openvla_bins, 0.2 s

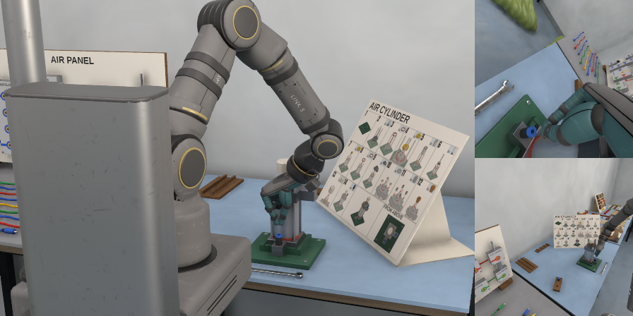R 84 130 1448, 8 91 41, -93 -8 35, 0, tips 12 34 105, 14 42 105, 5 37 55. Base. Camera 1414, -2 -96 -27

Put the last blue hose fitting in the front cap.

128 102 121 128 128 128 2 128 125 129 127 130 129 128 128 128 128 128 128
